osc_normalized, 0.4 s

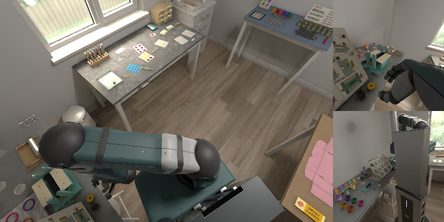R 230 390 1013, -23 47 -85, 89 46 1, 33, tips 15 23 124, 23 71 125, 6 71 125. Base. Head -28 58. Camera -1 140 1865, 47 -25 -85, -47 -88 0

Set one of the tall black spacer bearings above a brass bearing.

[0.000, 0.000, 0.000, 0.000, 0.000, 0.000, 0.30, 0.000, 0.000, 0.000, 0.000, 0.000, 0.000, 0.000, 0.000, 0.000, -0.419, 0.008, -0.060, 0.000, 0.000]
